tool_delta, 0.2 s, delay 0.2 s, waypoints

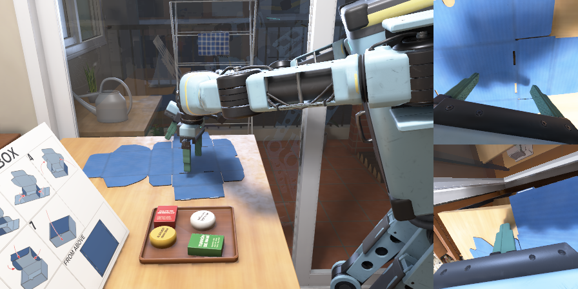R -188 481 1311, -52 86 0, 86 52 1, 0. L -79 460 1042, -2 100 0, -21 -1 -98, 110. Base. Camera 496, -1 37 93, 100 1 0

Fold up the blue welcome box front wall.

R502521490499500500500 L499500500500500501500 B500500500
